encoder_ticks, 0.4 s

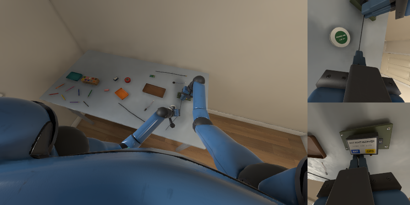R joints -1 32 64 16 -98 9, 612 -146 838, -6 27 -96, -11 -96 -26, 8. L joints -36 1 100 13 -57 36, 469 -119 844, 44 -55 -71, -10 -81 57, 0. Torso joints 680. Base. Camera 96 10 1590, 50 9 -86, 17 -98 0
2036,2415,2771,2229,928,2149,8,1640,2054,3182,2198,1397,2453,0,680,0,0,2048

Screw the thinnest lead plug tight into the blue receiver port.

2118,2408,2721,2434,961,2057,23,1640,2053,3185,2198,1395,2453,0,680,0,0,2048
